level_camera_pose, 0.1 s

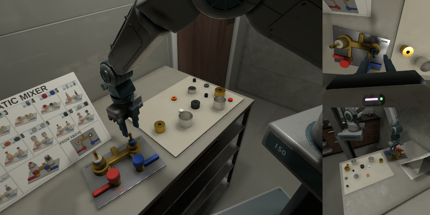R -143 451 460, -1 100 0, 59 1 81, 42. Base. Camera 571, -5 62 78, 100 8 0
R464613365499600500559501581042 B500500500

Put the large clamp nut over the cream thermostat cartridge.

R472609372499600500552501585052
